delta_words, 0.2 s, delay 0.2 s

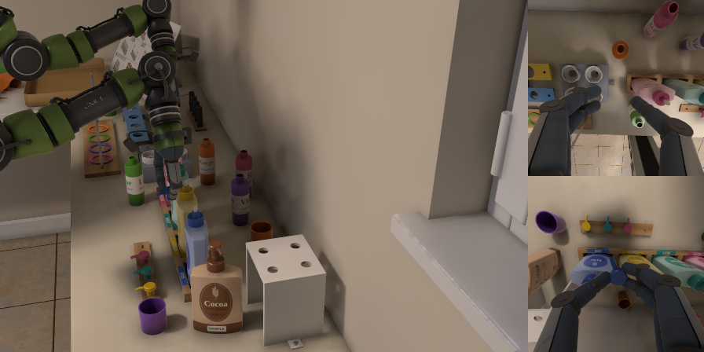R -189 606 1131, -3 100 7, -40 -7 91, 13, tips 0 -14 145, 12 16 147, -12 15 146. L -235 571 1545, 10 99 3, 21 1 -98, 41, tips 0 30 146, 12 -29 147, -12 -29 147. Base. Camera 812, 0 45 89, 100 0 0

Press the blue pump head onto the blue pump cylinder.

R right 51 up 24 near 35 ccw 7 close 13t500523488i500478490m500482492 L right 0 open 1t500500500i500500500m500500500 B500500500
